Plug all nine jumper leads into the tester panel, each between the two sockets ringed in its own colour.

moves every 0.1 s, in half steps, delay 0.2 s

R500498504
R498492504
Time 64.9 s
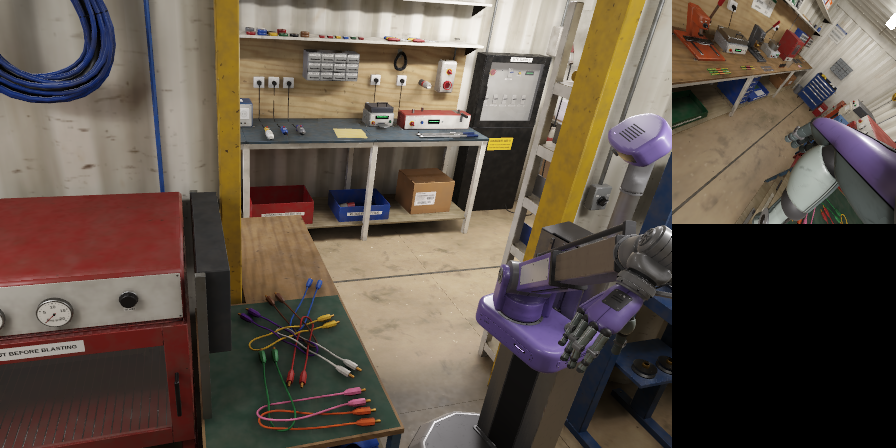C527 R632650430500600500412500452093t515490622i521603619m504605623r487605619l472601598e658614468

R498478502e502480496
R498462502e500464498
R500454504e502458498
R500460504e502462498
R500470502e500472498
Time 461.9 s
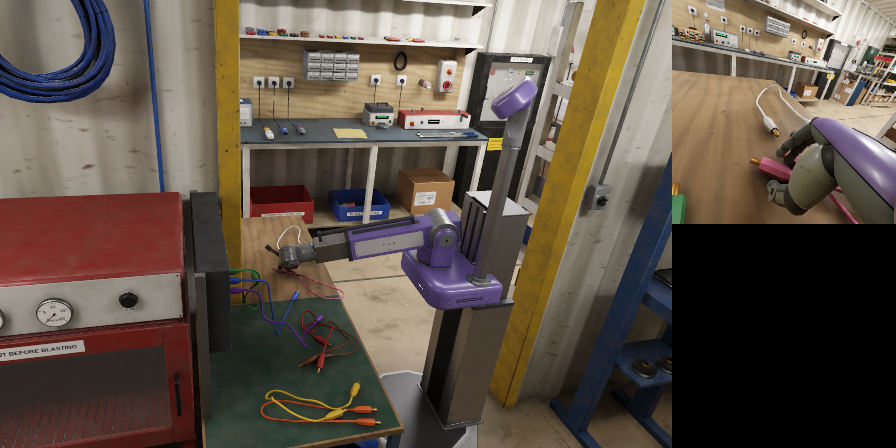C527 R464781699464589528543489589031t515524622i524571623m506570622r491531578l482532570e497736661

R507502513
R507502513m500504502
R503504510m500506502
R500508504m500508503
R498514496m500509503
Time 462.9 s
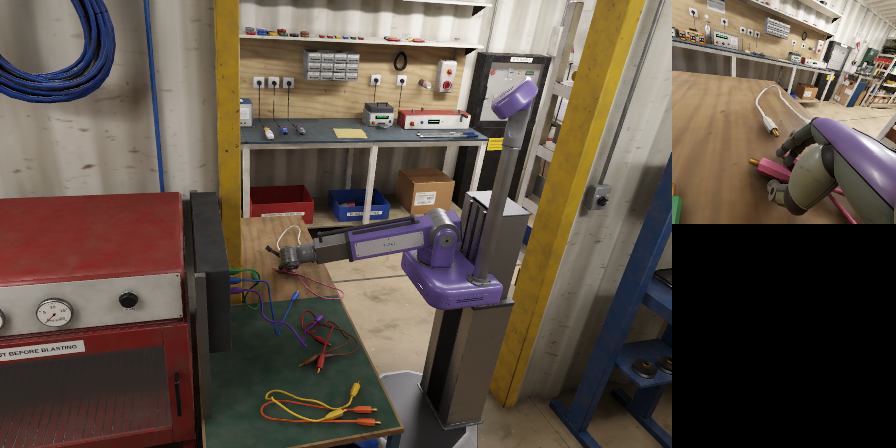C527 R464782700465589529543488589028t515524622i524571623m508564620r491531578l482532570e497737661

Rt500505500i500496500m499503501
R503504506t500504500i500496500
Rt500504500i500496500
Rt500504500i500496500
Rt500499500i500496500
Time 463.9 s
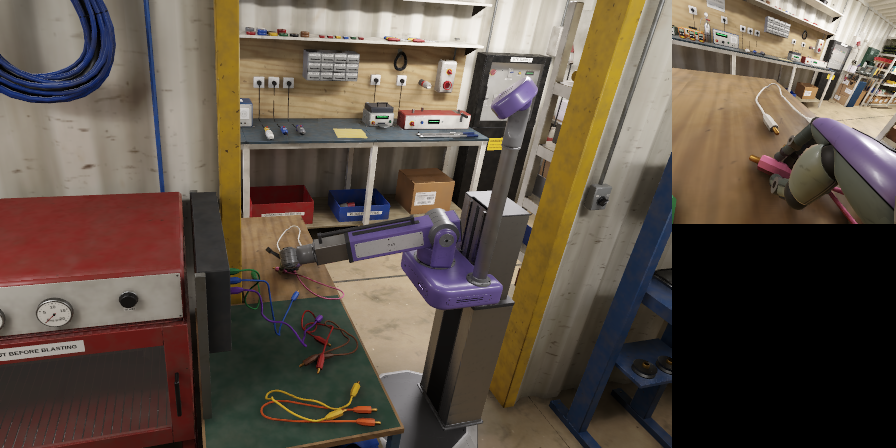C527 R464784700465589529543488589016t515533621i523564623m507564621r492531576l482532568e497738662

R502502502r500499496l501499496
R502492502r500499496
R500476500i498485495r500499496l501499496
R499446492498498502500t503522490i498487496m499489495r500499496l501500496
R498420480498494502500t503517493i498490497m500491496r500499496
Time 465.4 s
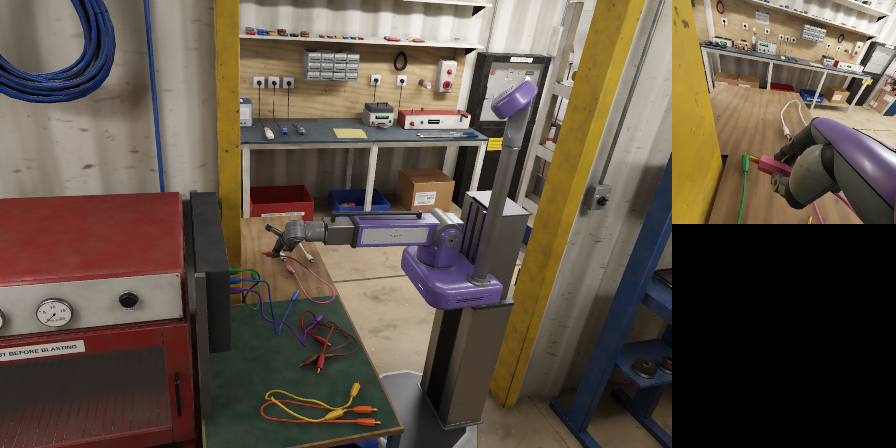C527 R458740659456589508513498599015t515534621i524563623m506565622r492528564l483531557e504700635

R469430388490476501500
R467432391492474501500
R463432391492474501500
R461436391490476501500
R457440392490476501500
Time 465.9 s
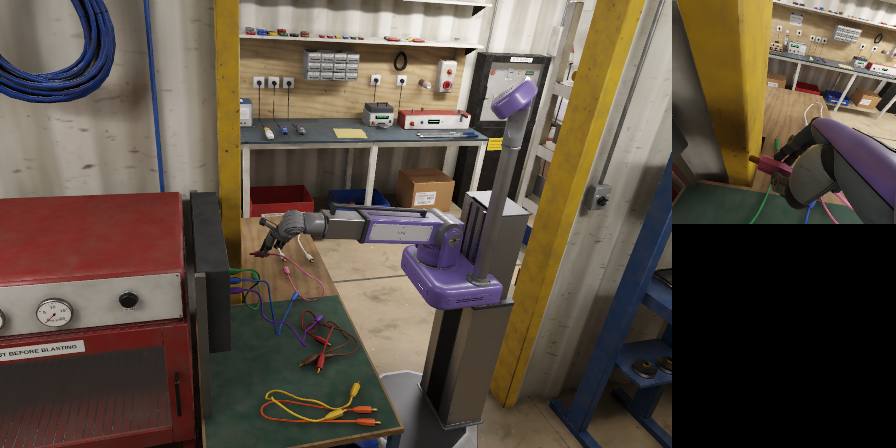C527 R450723630456589492492505600015t515534621i524563623m506565622r492528564l483531557e500683618

R456446398492476501500
R458466414492480499500
R461488433494484499500
R470510461
R482518482498496500500
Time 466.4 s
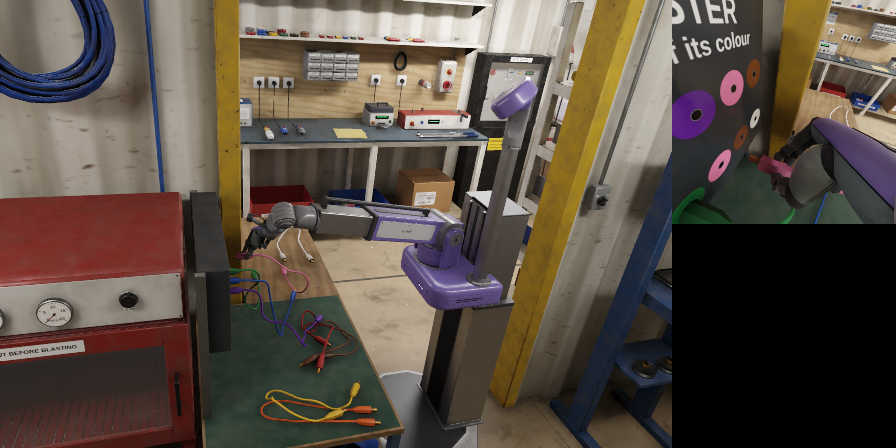C527 R440713606460589479475511596015t515534621i524563623m506565622r492528564l483531557e492673602

R492512497
R498502502
hold
hold
R502498504
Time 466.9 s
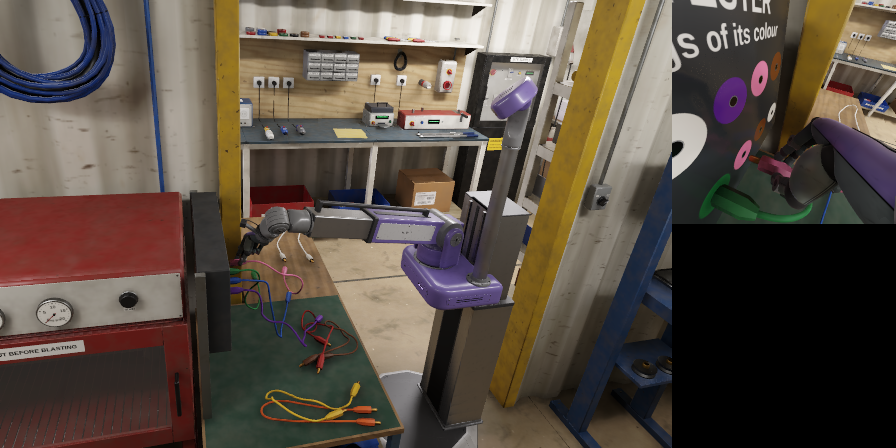C527 R437716603460589478473512596015t515534621i524563623m506565622r492528564l483531557e489675600

Rt504524489i498485495m499486494r500501498
R503498506
hold
hold
R502496504
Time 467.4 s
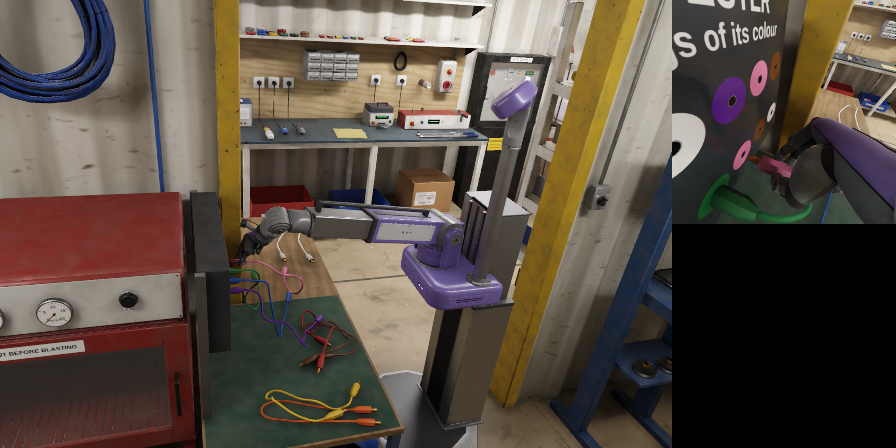C527 R437716603460589478473512596015t515534621i524563623m505564622r493529564l483531557e489675601

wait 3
R494498499
R487498495
R484498496
R486498497
R488498499
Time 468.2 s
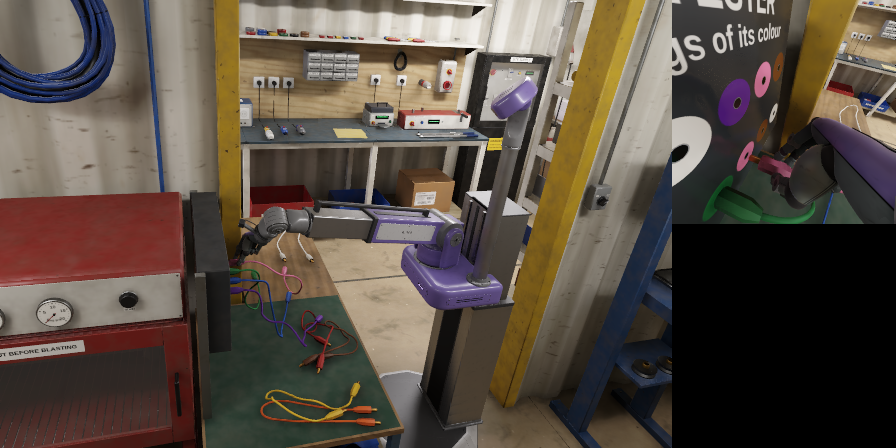C527 R435716602460589478473512596015t514534621i524563623m505564622r493529564l483531557e487675600

R490498501
R492496501
R494498499
R494498499
hold
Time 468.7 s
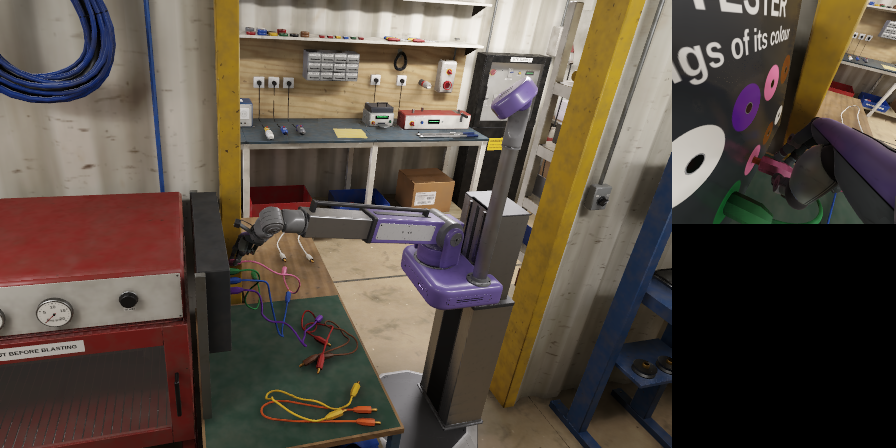C527 R433716602460589478473512596014t513534621i524563622m505564622r493529564l483531557e485675599

hold
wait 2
R494500499t508535480i496478492m500479489r499500499
R490500497t509540476i496475490m500477487
R487500495t510541475i496474490m499475487
R489500495t509542474m497476487
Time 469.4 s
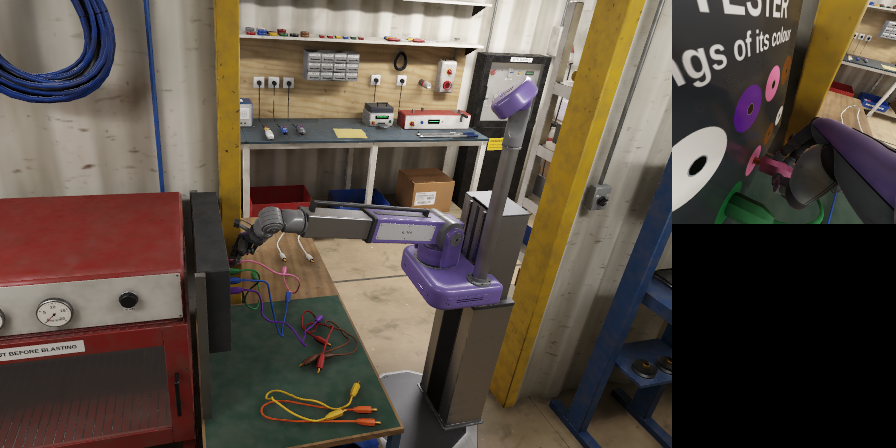C527 R432716602460589478473512596014t514534621i522562622m508564621r492529564l483531557e484675599

R490500497
R488502497
R485502495
R483504494
R481504492
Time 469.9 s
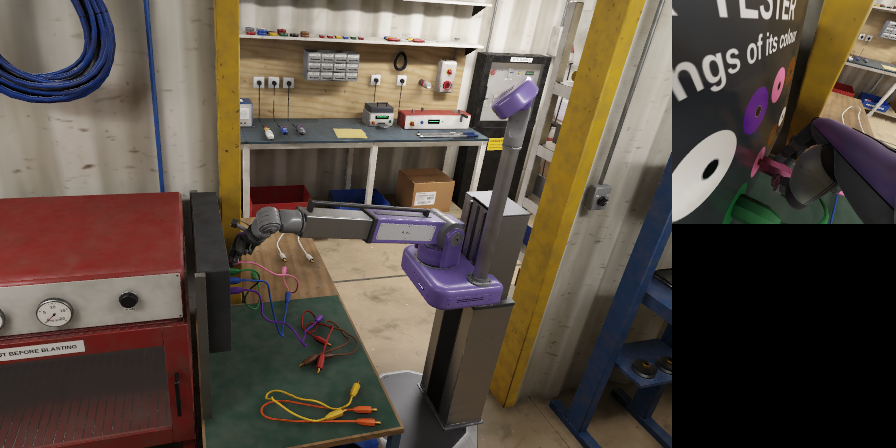C527 R431716601460589478474512596014t513533622i521561622m506563621r492529564l483531557e482675598

R479504490t510544471i499476491m499479490
hold
hold
Ri501474490m506478488
hold
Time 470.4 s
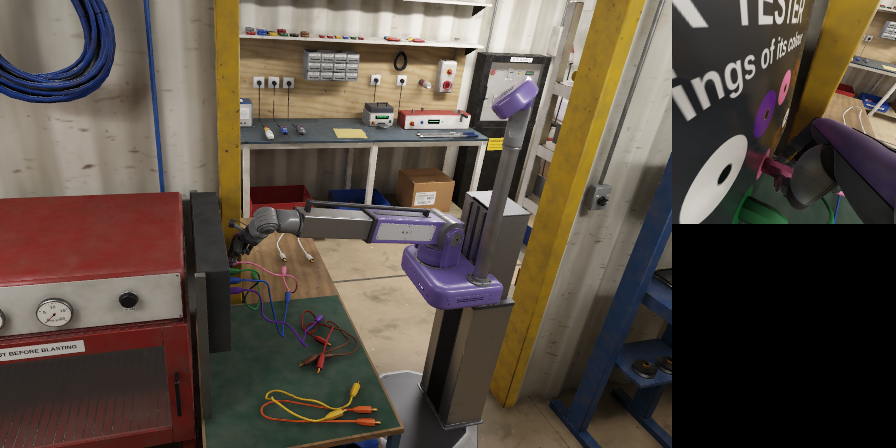C527 R429715600460589478474512596013t509535621i518563623m499564622r492529564l483531557e481675597

Rt512542473i501473490m505476487
Rt511542472i499474490m500477488
R487506493
hold
hold
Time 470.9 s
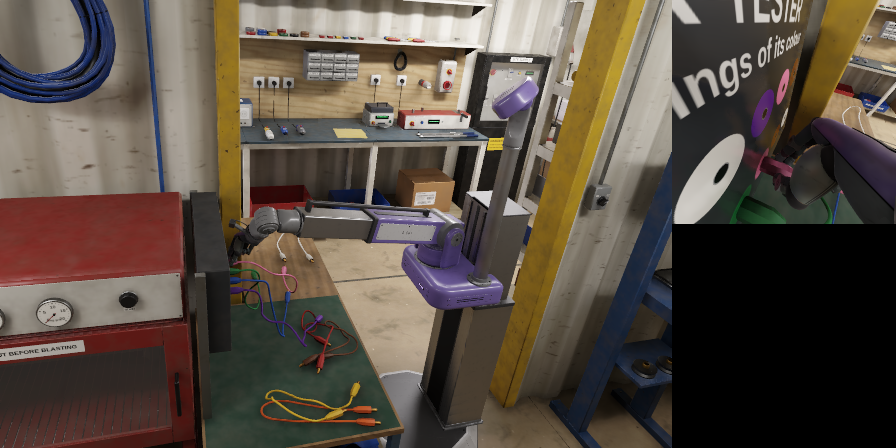C527 R429716601460589478474512596013t512535621i523562623m510564622r492529564l483531557e481675597

R489504495
R496504498
R500502502
R502500504t507538477i496479492m494480490
R502500504t502518493i498491498m497492497r500500499
Rt499500500i500501500m500501500r500500501l501500500
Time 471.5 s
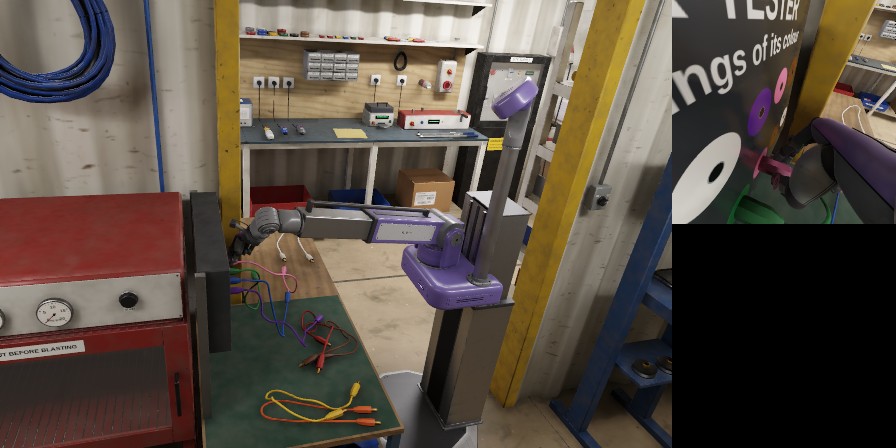C527 R430716601460589478474512596013t514534621i524562623m511564622r492529564l483531557e482675598

R500500504t499500500r500500499l500500499
Rt499499500m501500500r500500499l499500500
R505492506i500501500m501501500r500500499l500500501
R513482513500498500500t500499499i500502500m501502500l500500501
R530476535500492502500t500495499i500508500m500506500r500500503l501500503
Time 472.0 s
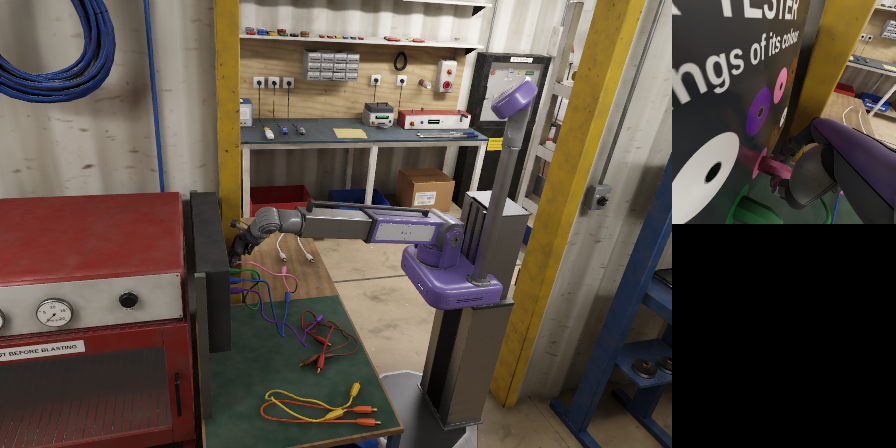C527 R430716601460589478473512596018t514531622i524563623m511565622r492529564l482531556e483675599

R544476560502486502500t501491499i500509500m498507500r499501506l500500504
R555490587502476502500t501493500i499505499m498505500l500500509
R559510609504468502500t501497501i499501500m496501501r499502509l500500505
R558526619504464504500m496499501l500501508
R552534622504462504500m497498500r500502506
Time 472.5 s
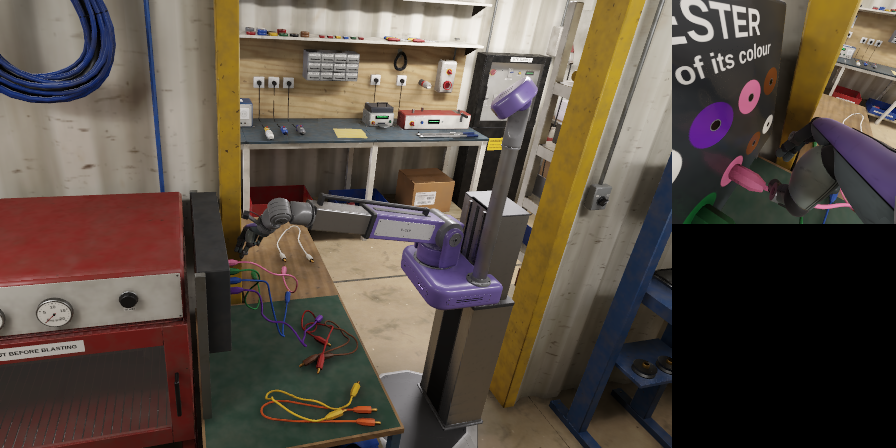C527 R439713614462589474461510591033t514524621i524571623m510573622r492529570l482531562e496674618

R544542622504460504500r500501504l500501506
R536546623504460504500l500501502
R530550624504460504500l500501502
R526550622504460504500
R520554623504458504500
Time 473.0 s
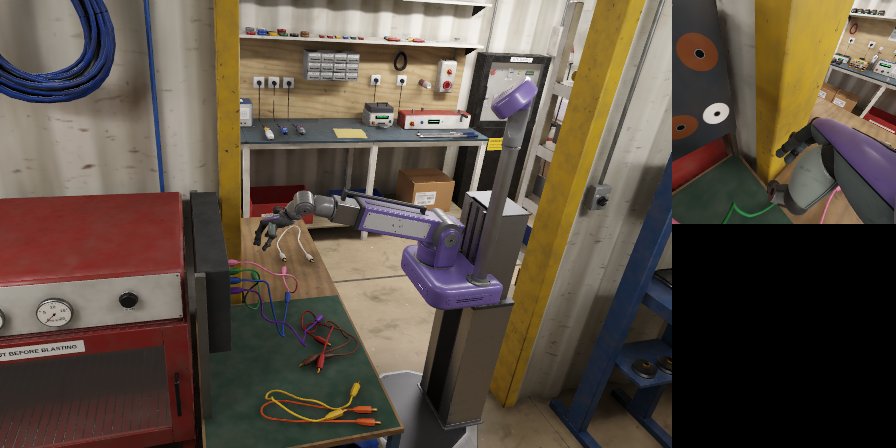C527 R451723645470589465432506573031t515524622i524570623m507571622r491531578l482532569e512685653

R516554623504458504500
R512556623505458506500
R512556621505458506500
R509556620505458506500
R508556622503456506500
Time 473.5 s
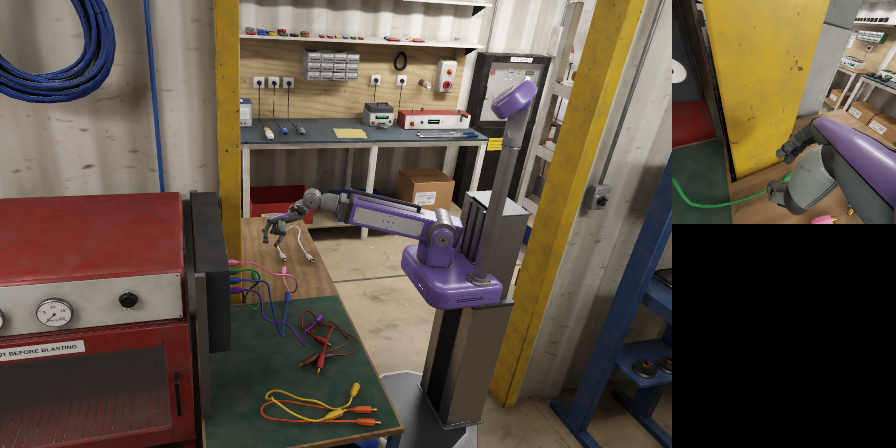C527 R455737675481589458410501544031t515524622i524570623m507571622r491531578l482532570e516698687

R505558620503456506500
R503560620503456506500
R503560618503456506500
R505558618501458506500
R505560616501458506500
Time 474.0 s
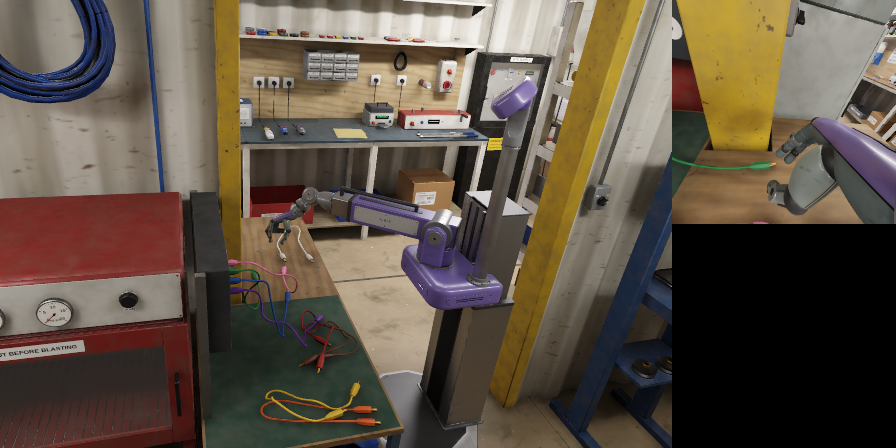C527 R457752706493589455400495507031t515524622i524570623m507571622r491531578l482532570e510711723

R505564614501458506500
R506564600501462506500
R506560580500468504500
R507550548500478502500
R506538518500488502500
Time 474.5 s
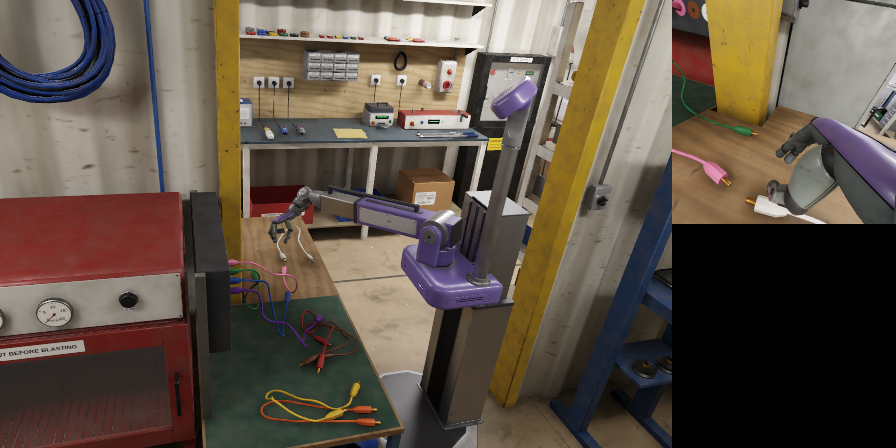C527 R459768734504589454405490472031t515524622i524570623m507571622r491531578l482532570e501727755

R504520502
hold
hold
hold
hold
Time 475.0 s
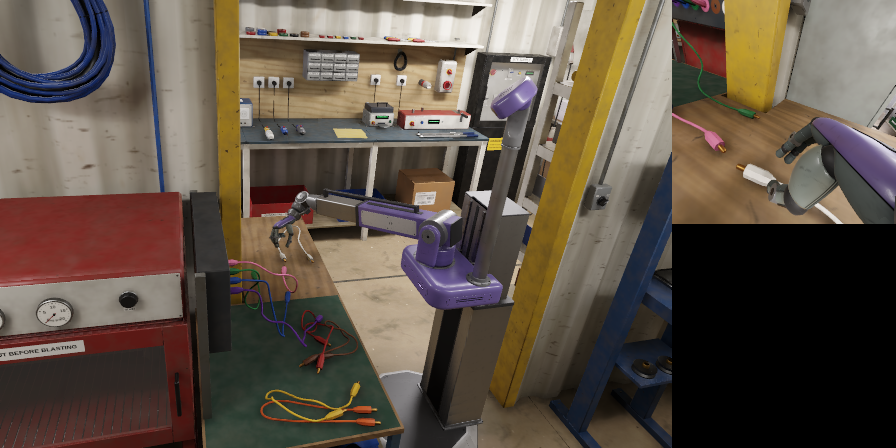C527 R459775738507589454407489465031t515524622i524570623m507571622r491531578l482532570e500731759

hold
R502498496
R499498494
hold
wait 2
R505508489
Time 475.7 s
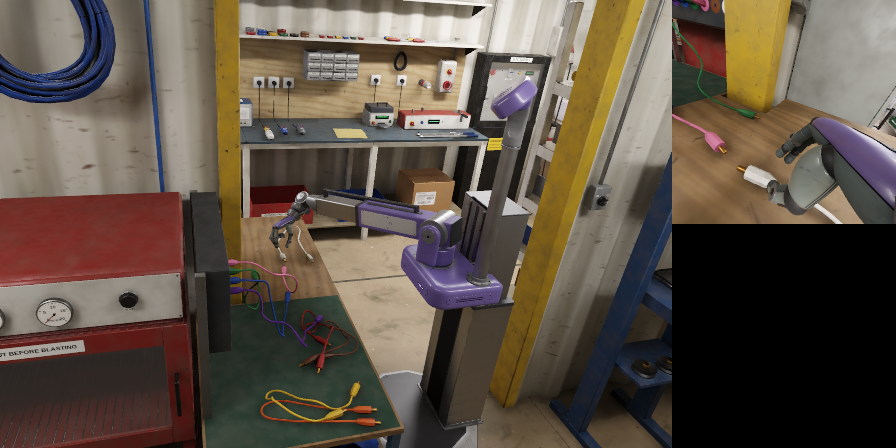C527 R459775737507589454407489465031t515524622i524570623m507571622r491531578l482532570e500731758

R506516481
R508524477500498500500
R508528479
R506530483
R503528490
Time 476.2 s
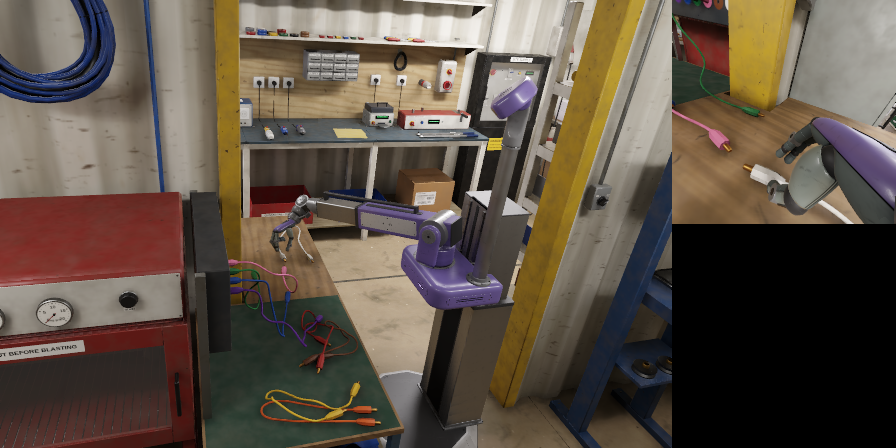C527 R461780733507589454407489464031t515524622i524570623m507571622r491531578l482532570e501735755

R502522496
R502516498
hold
hold
R500502498498500500500t500503500i500494499m500498500
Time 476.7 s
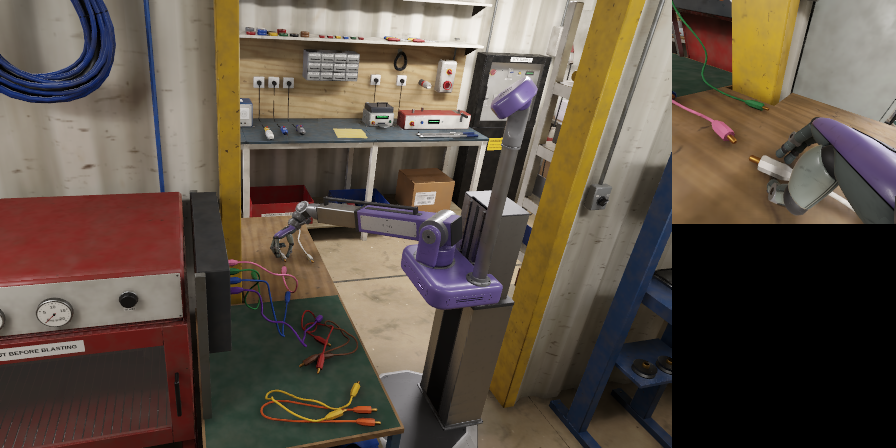C527 R461785732507589454408489464030t515525622i524570623m507571622r491531578l482532570e501739754

Rt500504500i500493499m500496500
Ri500494500
R500502498500500500500t499504500m500496500
Rt499503500i500497500m500496500
Rt499503500i500495499m500496500
Rt499504500i500499500m500496500
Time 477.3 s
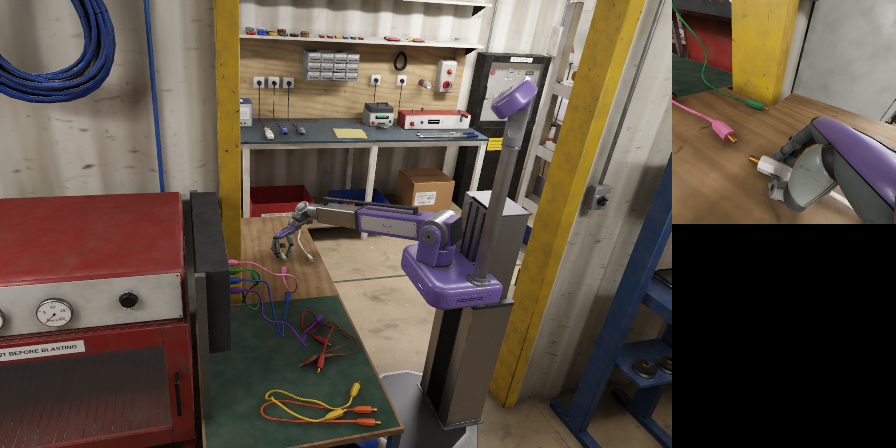C527 R461785732507588454408489464021t516529622i524564623m506566622r491531578l482532570e501740754

Rt499499500m500496500
Rt499500500m500501500
Rt500511497i499494499m499496498r500500498l501500499
Rt501523492i498489497m499490496r500499496l501499497
Rt502530487i498485496m499485494l502499496
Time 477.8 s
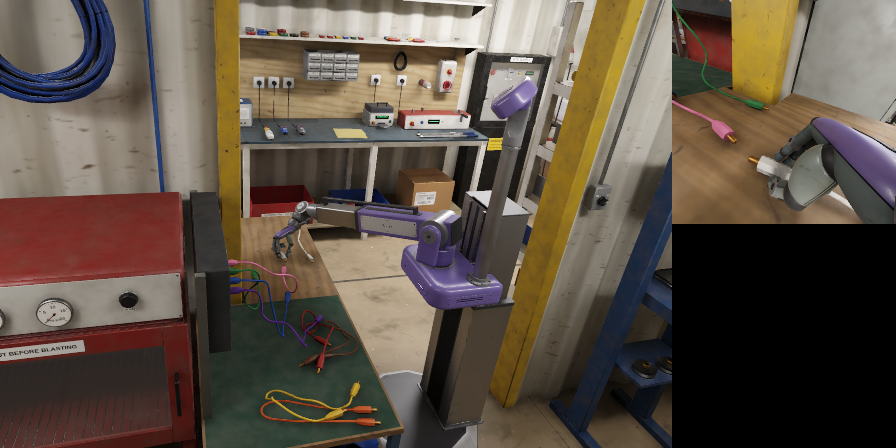C527 R461785732507588454408489464019t516529622i524563623m507563623r491531578l482532570e501740754

Rm499486494r500499496l502499496
R502500500i498484495m499485493r500499496l502500496
Rr500499496l501499496
Rr500499496l501499496
Rr500499496l500499496
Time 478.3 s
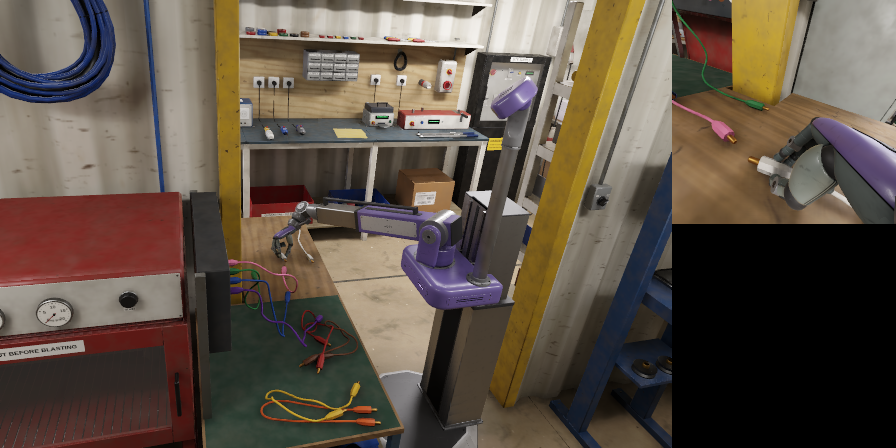C527 R461785732507588454408488464015t516532622i524562623m505562622r492530573l484531564e501740754

hold
Rr500499496l500500498
Rr500499496l500501498
hold
R500498500t504527487r500500496l500501499
R500488500
R502472496500502500500t503524489i497486496m500487494
R501442486500506498500t502519493i498489497m501489496r500500497l501500500
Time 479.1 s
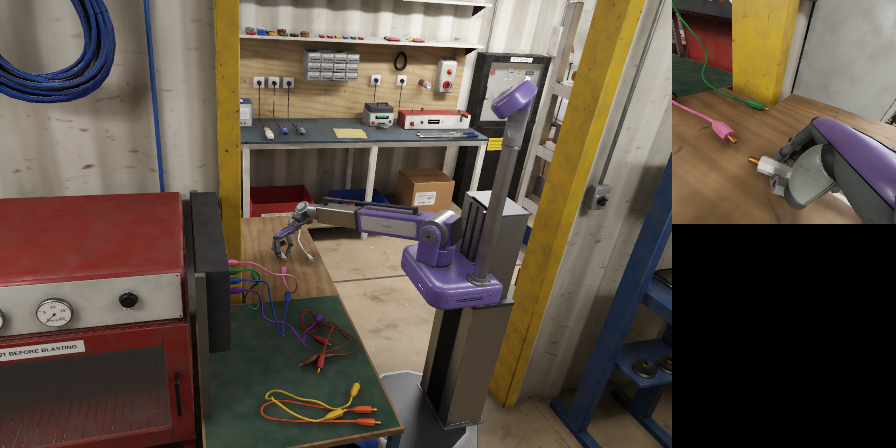C527 R461785732507588454408488464015t516532622i524562623m505562622r492528566l483531557e501739754

R499418472502510498500
R497404446502522496500i498488497
R494406420502532496500t502523491i498487497m499488495r500501498
R492412398503540494500t503526489i497486496m498487494
R491422388503544494500t504529486i498486495m498486493
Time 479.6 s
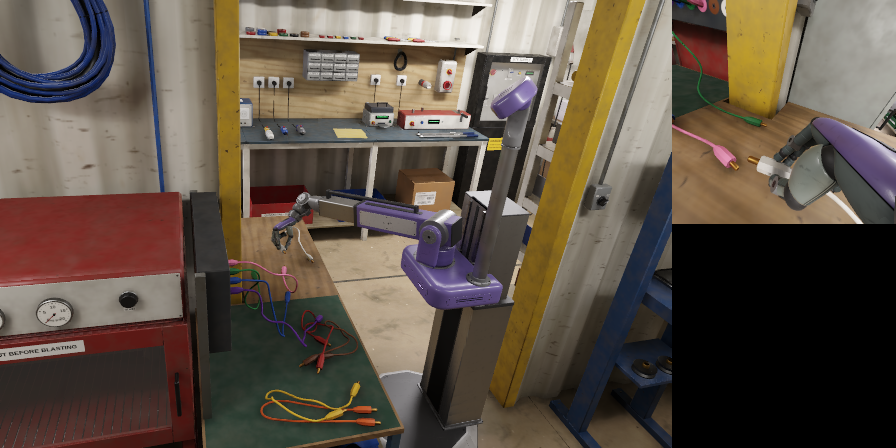C527 R460767725504589454404491474016t516531622i524561623m507562623r492528564l483531556e505722741

R491430384501548494500m499486493
R491434382499548494500
R493438384499548492500t503528487i497485495
R493440382497548492500
R491440380497550494500
